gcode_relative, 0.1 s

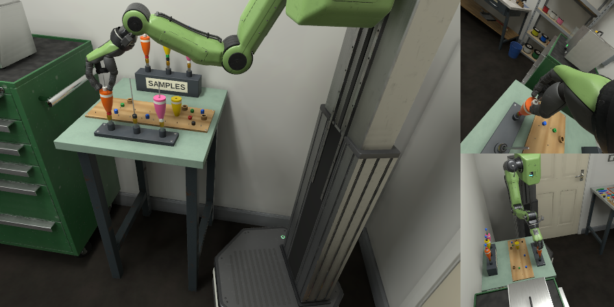R 594 -203 156, 5 3 -100, 98 -19 4, 18, tips 15 30 124, 24 62 125, 6 63 125, -10 41 61. Base. Camera 360 676 548, -14 -80 -59, -99 13 7

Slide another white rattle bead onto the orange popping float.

G91 G1 X-0.8 Y-11.5 Z-1.1 A-0.4 B0.3 C-1.5 S18.4
M100 (ring) 0.0 0.0 2.1
